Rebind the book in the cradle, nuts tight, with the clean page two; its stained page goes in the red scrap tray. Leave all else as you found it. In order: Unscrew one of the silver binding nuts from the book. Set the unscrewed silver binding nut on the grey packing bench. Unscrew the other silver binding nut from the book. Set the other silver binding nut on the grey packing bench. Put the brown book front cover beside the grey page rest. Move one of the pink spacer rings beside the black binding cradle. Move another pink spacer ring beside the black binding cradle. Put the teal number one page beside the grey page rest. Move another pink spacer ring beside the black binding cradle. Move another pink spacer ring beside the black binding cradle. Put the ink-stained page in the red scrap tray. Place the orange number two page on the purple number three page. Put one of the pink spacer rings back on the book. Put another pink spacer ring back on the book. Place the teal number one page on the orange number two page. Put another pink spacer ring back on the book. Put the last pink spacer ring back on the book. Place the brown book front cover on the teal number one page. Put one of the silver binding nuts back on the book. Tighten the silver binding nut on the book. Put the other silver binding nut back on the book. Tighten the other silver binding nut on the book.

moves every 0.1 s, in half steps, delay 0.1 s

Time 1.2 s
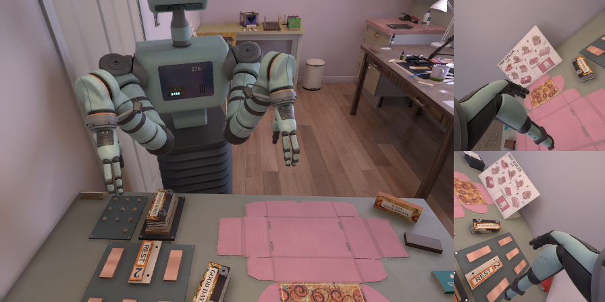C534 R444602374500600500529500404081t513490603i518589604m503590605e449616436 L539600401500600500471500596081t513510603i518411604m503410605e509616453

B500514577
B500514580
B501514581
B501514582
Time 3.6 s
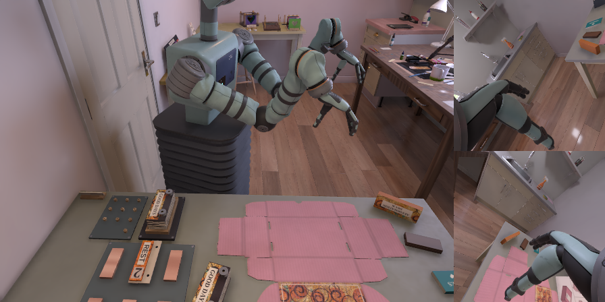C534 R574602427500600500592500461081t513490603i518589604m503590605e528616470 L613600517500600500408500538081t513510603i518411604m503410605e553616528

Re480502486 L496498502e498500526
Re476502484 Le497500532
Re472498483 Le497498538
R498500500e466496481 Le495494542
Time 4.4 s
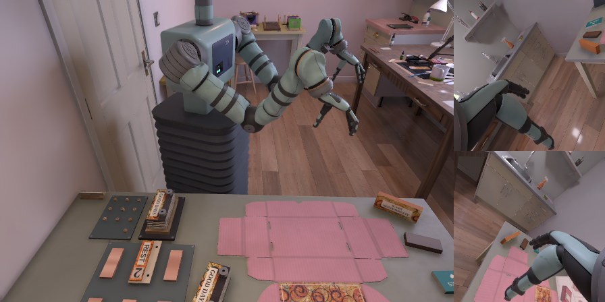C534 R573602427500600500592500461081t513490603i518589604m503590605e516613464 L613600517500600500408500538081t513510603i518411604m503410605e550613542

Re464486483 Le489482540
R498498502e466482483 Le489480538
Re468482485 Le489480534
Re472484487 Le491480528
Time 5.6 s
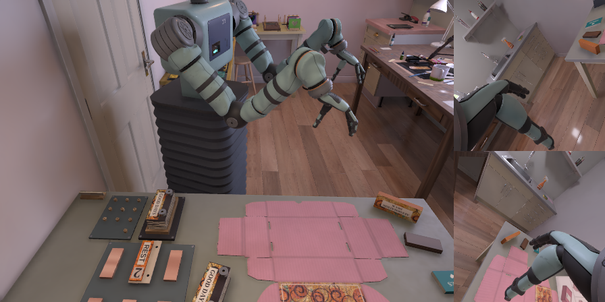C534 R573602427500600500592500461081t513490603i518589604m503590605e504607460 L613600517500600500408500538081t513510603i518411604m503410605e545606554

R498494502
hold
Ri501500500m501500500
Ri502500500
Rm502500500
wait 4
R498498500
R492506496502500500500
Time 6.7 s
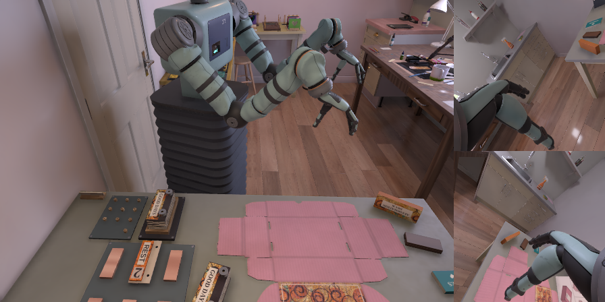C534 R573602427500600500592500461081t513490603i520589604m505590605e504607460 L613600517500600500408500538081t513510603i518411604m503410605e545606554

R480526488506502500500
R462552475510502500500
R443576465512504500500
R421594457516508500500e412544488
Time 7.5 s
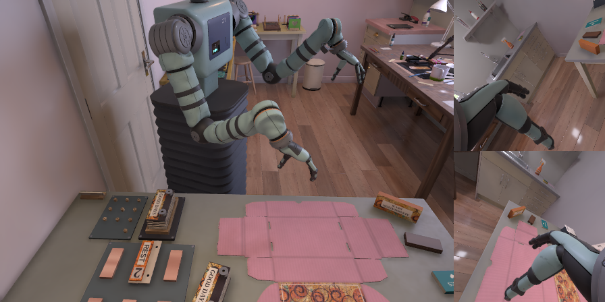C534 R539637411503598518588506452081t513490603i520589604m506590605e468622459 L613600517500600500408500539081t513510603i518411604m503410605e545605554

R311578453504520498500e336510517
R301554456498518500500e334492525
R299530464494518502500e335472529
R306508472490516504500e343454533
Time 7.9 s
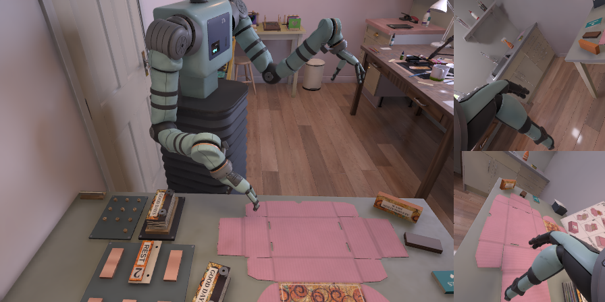C534 R496650402506598517580505440081t513490603i520589604m506590605e431621464 L613600517500600500408500539081t513510603i518411604m503410605e545605554

R322488481488512506500e359440533
R342472487486510506500e377432534
R366462492486508506500e397430530
R392460494488504506500e420434525
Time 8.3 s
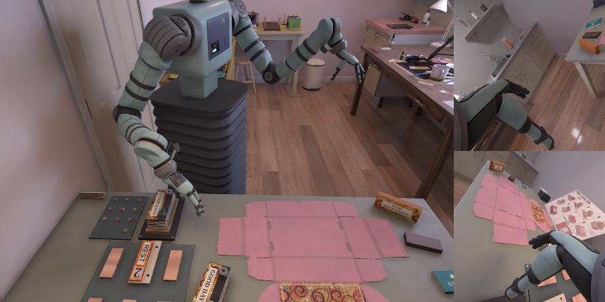C534 R461646398504600506575501433081t513490603i520589604m506590605e404606472 L613600517500600500408500539081t513510603i518411604m503410605e545605554

R418464497490502506500e442444519
R446472499492502506500e460458513
R470482501
hold
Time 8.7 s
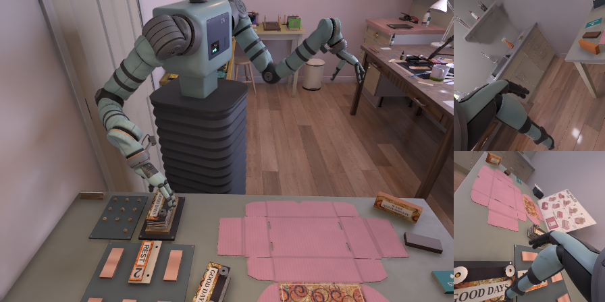C534 R447640398500600500574500432081t513490603i520589604m506590605e394597475 L613600517500600500408500538081t513510603i518411604m503410605e545605554

R498496500
hold
hold
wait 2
R502496504
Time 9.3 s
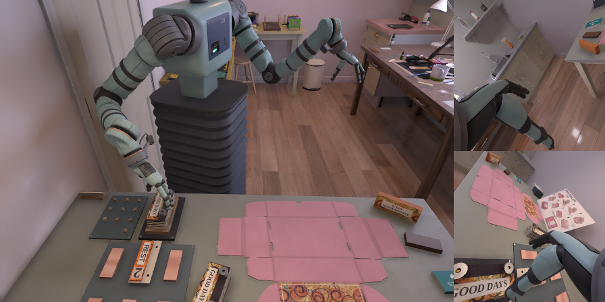C534 R447640397500600500574500432081t513490603i520589604m506590605e394596475 L613600517500600500408500539081t513510603i518411604m503410605e545605554

R502494504
hold
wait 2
R500498502t500504501i500492501m500495500
R500502502t500510501i500487501m500489500
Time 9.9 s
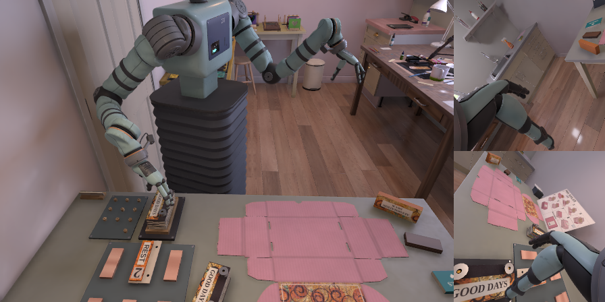C534 R447639398500600500574500432081t513490603i520589604m506590605e394596476 L613600517500600500408500538081t513510603i518411604m503410605e545605554

R500504502t500511501i500486501m500488500
R500506502t500513500i500489500m500488500
R500508502t500511500i500489500m500488500
R500508502t500511500i500489500m500488500
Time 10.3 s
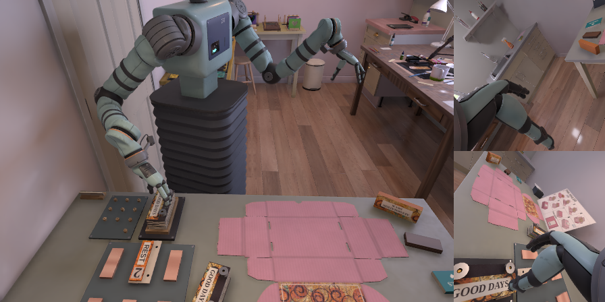C534 R447641398500600500574500432058t513503605i520572606m505576605e394597476 L613600517500600500408500538081t513510603i518411604m503410605e545605554

R500508502t500512500i500491500m500488500
R500508502t500505500i500499500m500499500
R500508502t500500499i500498500m500499500
R500510500t500503500i500498500m500497500
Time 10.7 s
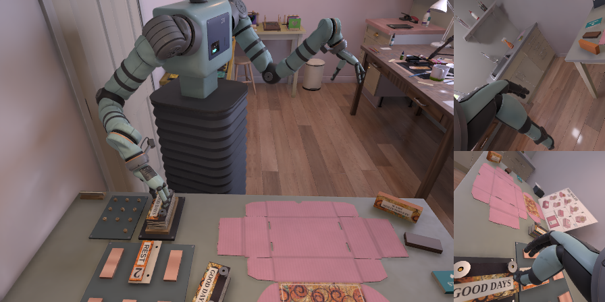C534 R447644398500600500574500432039t513514605i520564606m505566605e395598476 L613600517500600500408500538081t513510603i518411604m503410605e545605554

R500510500t500505499i500496499m500496499
R500510502t501512499i500493499m500493499
R500510502t500502500i501500500m500499500
R500510502t500504500i500498500m500497500
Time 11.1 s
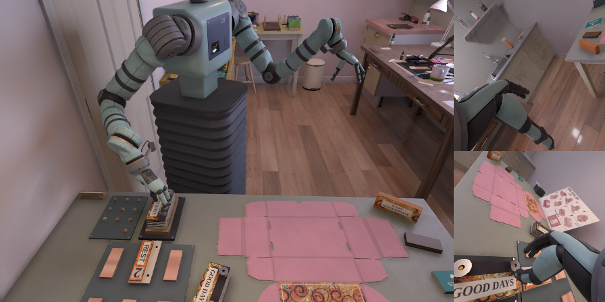C534 R447647398500600500574500432028t513520604i520559605m505561605e396599477 L613600517500600500408500539081t513510603i518411604m503410605e545605554

R500510502t499496501i500503501m500501501
R500510502i500502500
R500510502
R500508502t500499500m500501500
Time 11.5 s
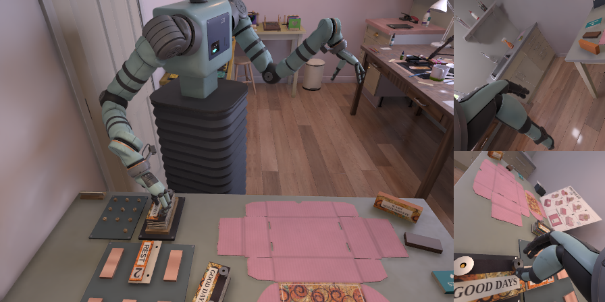C534 R447650398500600500574500432031t513518605i520561605m505561606e397600477 L613600517500600500408500538081t513510603i518411604m503410605e545605554

R500508502
R498508500498500500500e498498500
R498506500e498496498
R500506502
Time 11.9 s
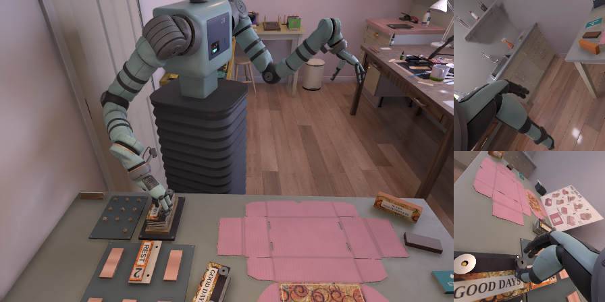C534 R447652398500600500574500432032t513517605i520562605m505562605e397600477 L613600517500600500408500539081t513510603i518411604m503410605e545605554

R500504502e498498498
R500504502e492494494
R500504502e494496496
R500502502
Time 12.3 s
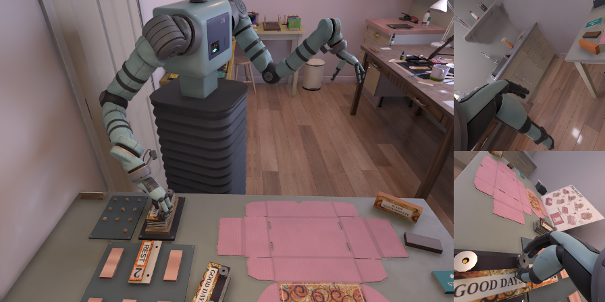C534 R447654398500600500574500432032t513517605i520562605m505562605e397600477 L613600517500600500408500538081t513510603i518411604m503410605e545605554

R500500500
hold
hold
Rt500503500i500498500m500497500
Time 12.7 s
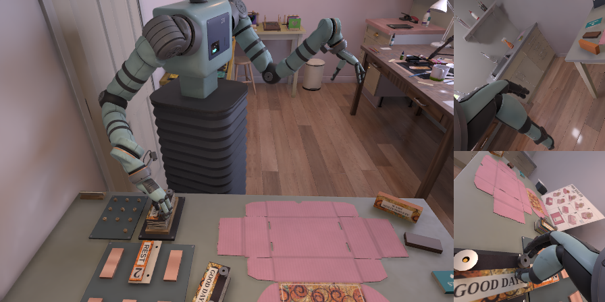C534 R447655398500600500574500432032t513517605i520562605m505562605e397600476 L613600517500600500408500539081t513510603i518411604m503410605e545605554

Rt500509500i500492500m500491500
Rt500504500i500495500m500496500
Rt500506499m500497499
Rt500501500i500498500m500497500
Rt500504500i500495500m500495500
hold
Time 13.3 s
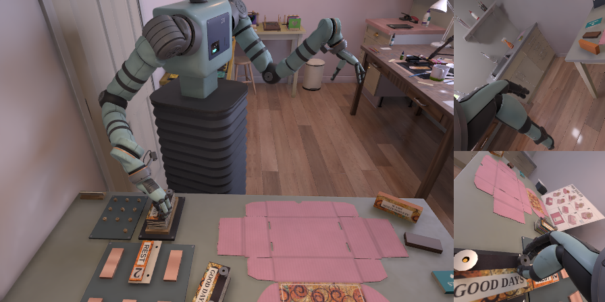C534 R447654398500600500574500432019t513524604i520556605m505555605e397600476 L613600517500600500408500538081t513510603i518411604m503410605e545605554

Rt500501500i500499500m500499500
Rt501509497i499497498m500496498
Rt502516495i498494498m499493497
R500498502500498500500t502519493i498491497m499492496
R500496502500480500500t502517494
R500496502500458500500t502517494i499490497m500491496
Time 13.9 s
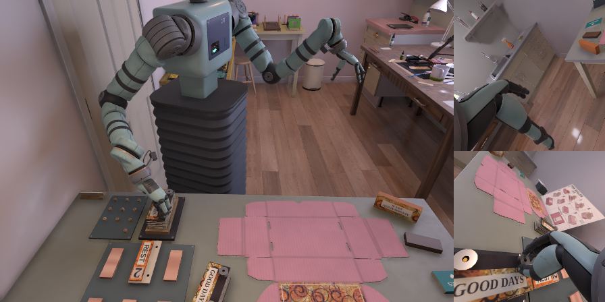C534 R447655398500600500575500434015t513526604i520554605m505553605e395598475 L613600517500600500408500539081t513510603i518411604m503410605e545605554

R500498502500430500500e469462431
R500498502500406502500t501517494m500492497e480464412
R500498502500396500500
R500496502502394500500e510476400
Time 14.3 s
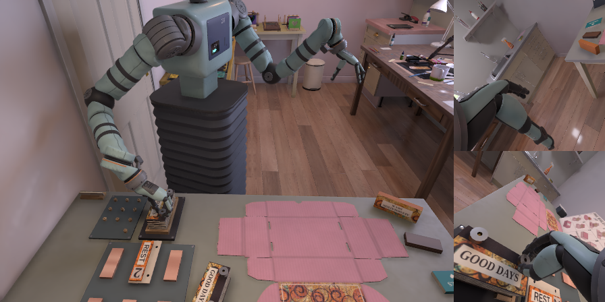C534 R447655397499600499599500487014t513526604i520554605m505552605e391591457 L613600517500600500408500538081t513510603i518411604m503410605e545605554

R502496502500394500500
R502496502500396500500
R500496504500396502500
R500496504500394502500
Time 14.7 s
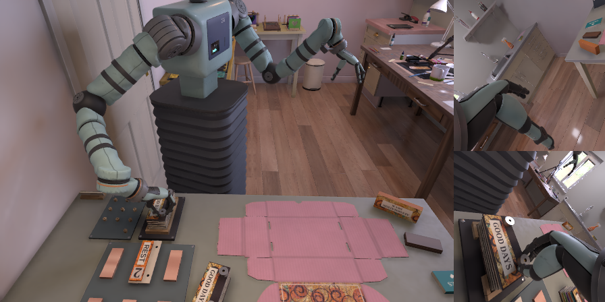C534 R447655397500600500578500562014t513526604i520554605m505552605e396586437 L613600517500600500408500539081t513510603i518411604m503410605e545605555

R500498504500394502500
R500498504500396500500e545494441
R500496504500396500500
R500496504500396502500
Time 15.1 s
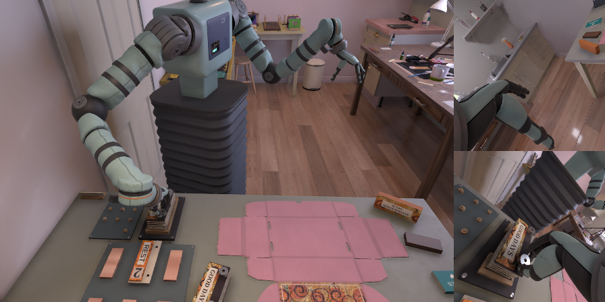C534 R447655397501600500509500600014t513526604i520554605m505552605e405584423 L613600517500600500408500538081t513510603i518411604m503410605e545605555

R498496502500396502500
R498496502500396500500e522506484
R498498504500396500500
R500498504498396500500
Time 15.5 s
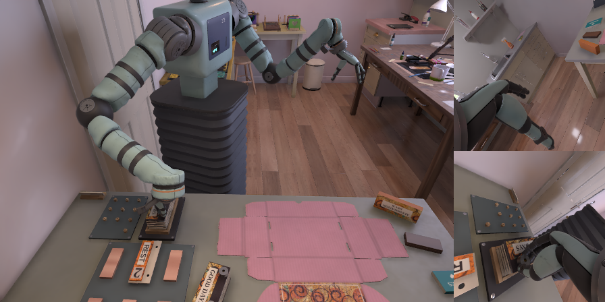C534 R447654398500600500435500576014t513526604i520554605m505552605e410584419 L613600517500600500408500538081t513510603i518411604m503410605e545605554

R498496502498396500500e496500504
R498498502500400500500e490490502
R500498504500420500500
R500498504500446500500t500513496i499493498m500495498
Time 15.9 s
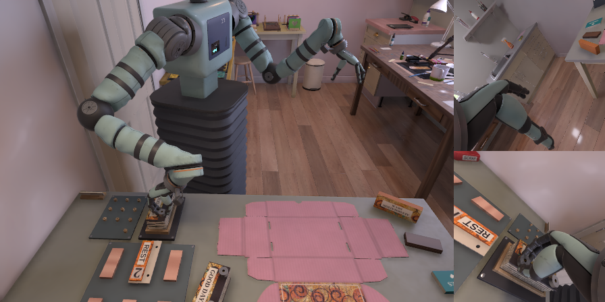C534 R447654398500600500400500509014t513526604i520554605m505552605e408583420 L613600517500600500408500539081t513510603i518411604m503410605e545605554

R498496502500474500500t500505499i500497499m500498499
R500496502500492500500t500499500i500501500m500501500
Rt500499500i500501500m500501500
Rt500498500i500502500m500502500
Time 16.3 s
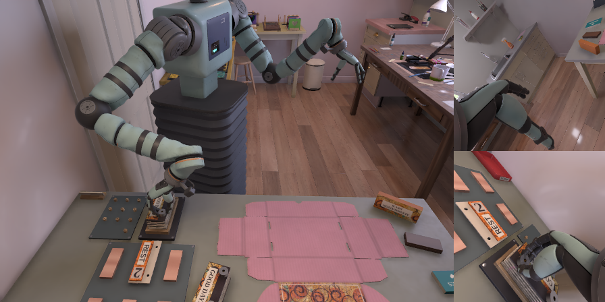C534 R447654398500600500400500490017t513524604i520555605m505553605e407584421 L613600517500600500408500538081t513510603i518411604m503410605e545605554

Rt500498500i500502500m500502500
Rt500494500i500506500m500507500
Rt500494500i500506500m500507500
Ri500504500
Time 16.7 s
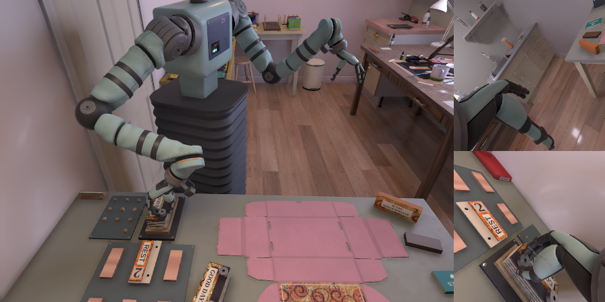C534 R447654398500600500400500491027t513519604i520560605m505559605e407584421 L613600517500600500408500539081t513510603i518411604m503410605e545605554

hold
hold
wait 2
R498498502500520500500
R498498500500544500500
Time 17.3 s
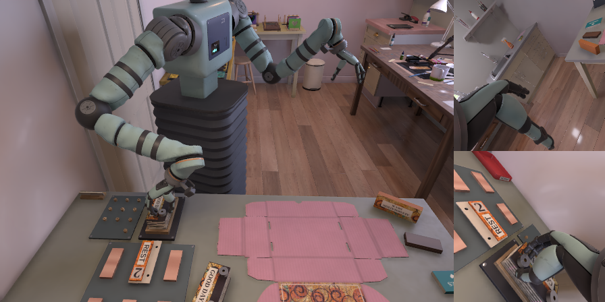C534 R447654398500600500400500493031t513517604i520561605m505561605e407583421 L613600517500600500408500538081t513510603i518411604m503410605e545605554

R500496500500570500500
R500494502500590500500e514484478
R500492500500600500500
R498494502500602500500
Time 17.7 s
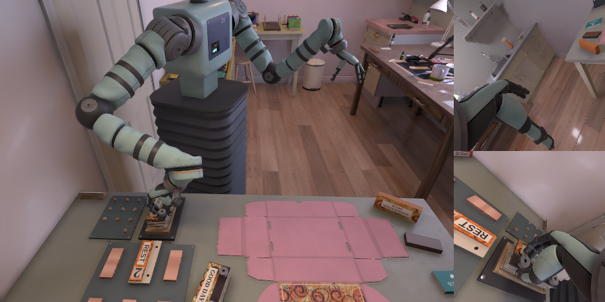C534 R447654398500600500412500548031t513517604i520561605m505561605e410580416 L613600517500600500408500539081t513510603i518411604m503410605e545605554

R498494502500600498500e490494504
R498494502500600498500
R498496502500600500500
R498498502500600500500
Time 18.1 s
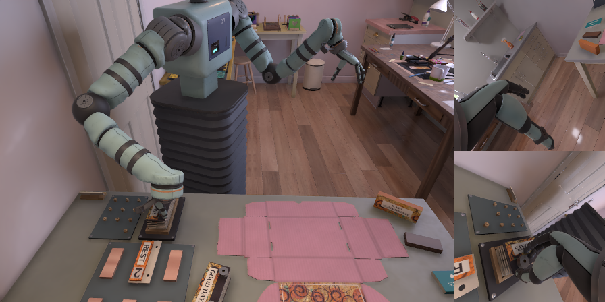C534 R447654397500600500472500596031t513517604i520561605m505561605e407578418 L613600517500600500408500539081t513510603i518411604m503410605e545605554

R498498502500600500500e461508541
R498496502500600500500
R498496504498602500500
R498498504498600498500
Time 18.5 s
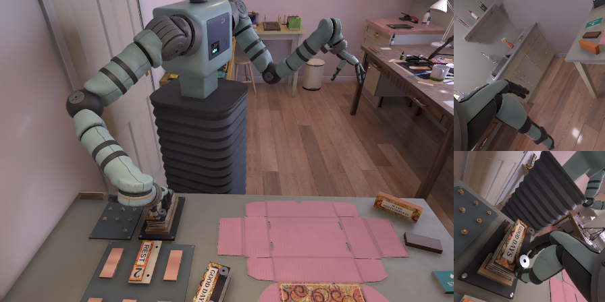C534 R447654397499600500547500588031t513517604i520561605m505561605e397580428 L613600517500600500408500538081t513510603i518411604m503410605e546605554

R498498502498600498500
R498498502500600500500
R498498504500600500500
R500498504498596500500t500502500i500497500m501498500e470512585
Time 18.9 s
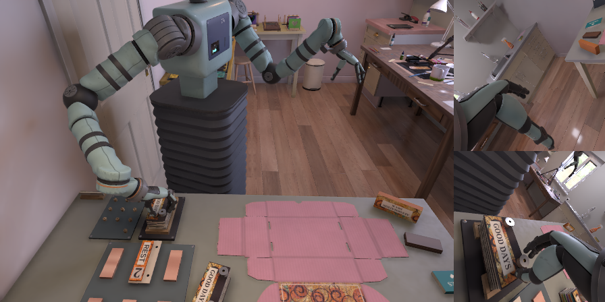C534 R447654397499600501595500530031t513517604i520561605m505561605e388581445 L613600517500600500408500538081t513510603i518411604m503410605e545605554

R502496504498576498500t500504500i499498500
R502498504498552498500t500502500i500498500
R502502504498528500500t500504500i500495500m500495500
R500504502t500504500
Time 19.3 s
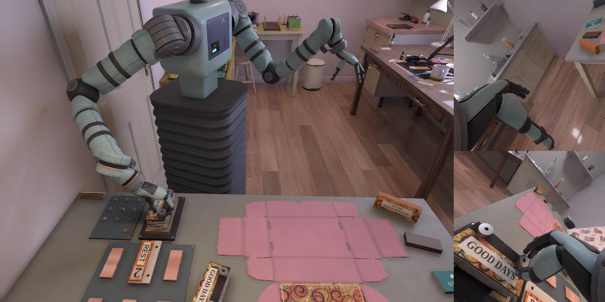C534 R446654397500600500598500479027t513520604i520559605m506559605e386583455 L613600517500600500408500538081t513510603i518411604m503410605e545605554

Ri500495500m500495500
R502498502500496500500t500504500m500495500
R502498502500480500500t500504500i499500500m500497500
R500498502500458500500t500501500i500498500m500499500
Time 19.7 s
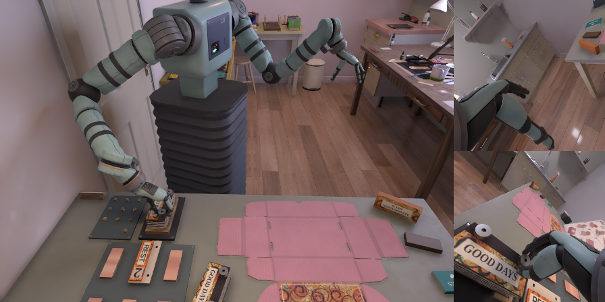C534 R447655397500600500598500480018t513523605i520555605m506554606e386583454 L613600517500600500408500539081t513510603i518411604m503410605e545605554

R500498502500430500500t500506498i499496499m500498498
R502498502500410500500t501510497i499493498m499495498
R502496500500400500500t500508497i499495498m499496498
R502496502500398502500t500509497i499494498m500496498
